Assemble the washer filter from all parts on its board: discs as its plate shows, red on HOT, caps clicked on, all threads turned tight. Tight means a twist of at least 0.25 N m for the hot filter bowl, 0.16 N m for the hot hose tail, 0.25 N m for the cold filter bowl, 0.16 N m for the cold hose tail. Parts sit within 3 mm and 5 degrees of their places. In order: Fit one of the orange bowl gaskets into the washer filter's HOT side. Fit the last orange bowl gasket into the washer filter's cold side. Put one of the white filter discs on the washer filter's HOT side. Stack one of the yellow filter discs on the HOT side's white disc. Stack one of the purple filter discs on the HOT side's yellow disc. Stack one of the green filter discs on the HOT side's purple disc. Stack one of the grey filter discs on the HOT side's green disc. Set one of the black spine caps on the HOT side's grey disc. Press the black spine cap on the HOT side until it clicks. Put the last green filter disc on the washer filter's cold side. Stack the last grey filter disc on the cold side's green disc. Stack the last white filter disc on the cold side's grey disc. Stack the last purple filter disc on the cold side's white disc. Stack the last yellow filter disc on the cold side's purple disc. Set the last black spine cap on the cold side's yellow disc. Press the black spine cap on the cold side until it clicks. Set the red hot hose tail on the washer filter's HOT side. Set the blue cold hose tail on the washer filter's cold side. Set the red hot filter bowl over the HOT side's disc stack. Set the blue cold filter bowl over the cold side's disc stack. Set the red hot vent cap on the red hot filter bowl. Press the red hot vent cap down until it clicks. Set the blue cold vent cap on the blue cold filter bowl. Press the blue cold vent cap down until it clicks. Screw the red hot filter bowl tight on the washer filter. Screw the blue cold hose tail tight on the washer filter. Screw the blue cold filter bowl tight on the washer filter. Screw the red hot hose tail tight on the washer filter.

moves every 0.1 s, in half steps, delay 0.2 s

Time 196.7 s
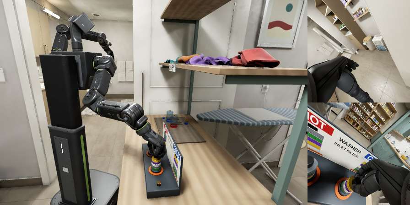C515 R502597384500600500598500482014t513526604i519552605m505553605r492536547l482535542e422554434 L395502611500600500469500405080t513510603i518411604m503410605r489410602l476412586e313451578

Rt500505499i500497499m500497499
Rt500501500i500500501m500500501
Rt500499500i500501500m500501500
Ri500502500m500502500
R497494501t500498500i500502500m500502500
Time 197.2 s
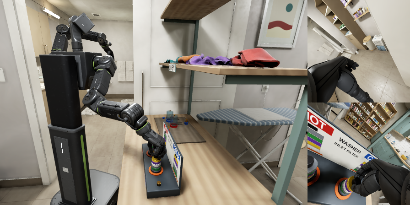C515 R502597384500600500598500482016t512524605i520553606m505554606r492536547l482535542e422554434 L395502611500600500469500405080t513510603i518411604m503410605r489410602l476412586e313451578

R499482502t500498500i500503500m500503500
R502472501t500494500i500507500m500507500r500500502l500499503
R505466498t500495500m500505500r500499503
R515472494i500504500r500498506l501498505
R529484489l500499502
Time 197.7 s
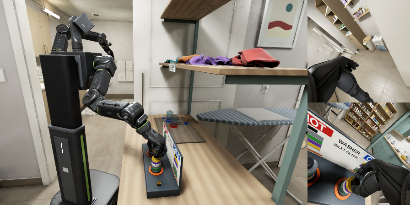C515 R502594384500600500598500482026t512520605i520558605m505559606r492536548l482535544e422553433 L396502611500600500469500405080t513510603i518411604m503410605r489410602l476412586e313451578

R534498486r500500503
R525506488r500500503l500500501
R513512494r500500502
R505516498
R500520500r500500501l500500501
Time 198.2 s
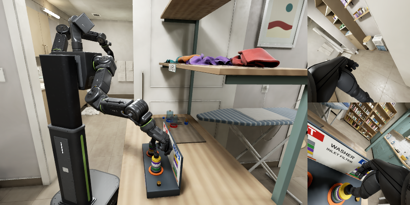C515 R507592382500600500598500482030t512518604i520560605m505561606r492534554l482533547e428551432 L396502611500600500469500405080t513510603i518411604m503410605r489410602l476412586e313451578

R497524501l500500501
R497528501t501501500l500500501
Rl500500501
R501528498
Rt503499501l501500501
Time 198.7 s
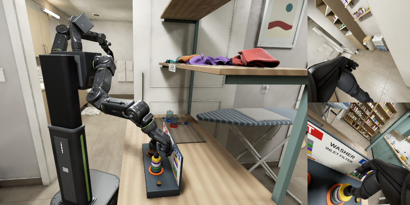C515 R507593382500600500598500482029t511519604i520560605m505561606r492534555l482533549e429551432 L394503612500600500469500405080t513510603i518411604m503410605r489410602l476412586e313451578

hold
Rt503499502
R501522498t503498502
R501510498t504498502
R501498498
R496492501
